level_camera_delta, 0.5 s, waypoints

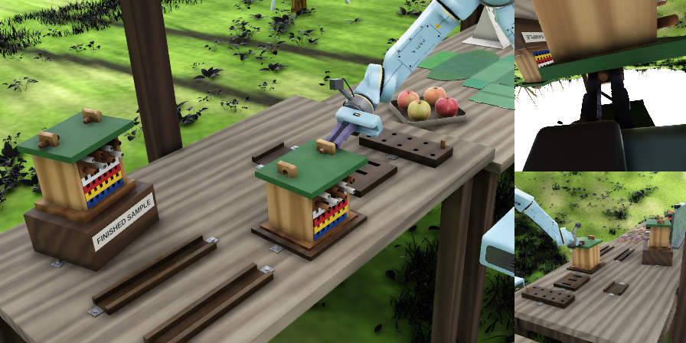R 124 592 1228, -64 40 -65, 71 0 -70, 11. Base. Camera 771, -4 47 88, 100 8 0

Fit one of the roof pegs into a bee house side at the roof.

R495500495500500500497 B500500500
